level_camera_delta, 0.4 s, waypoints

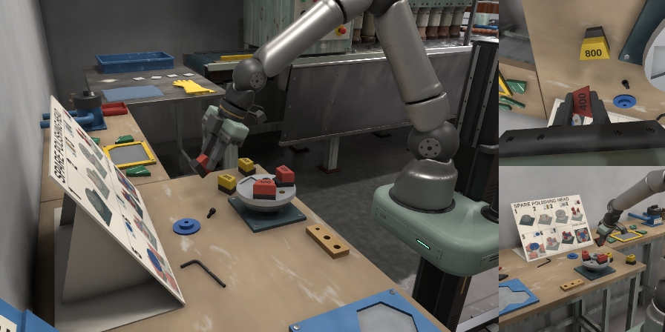R -98 378 864, -45 89 -11, 60 22 -77, 25. Base. Camera 471, 0 41 91, 100 -1 0

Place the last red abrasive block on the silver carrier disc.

R510495495480528495475 B500500500
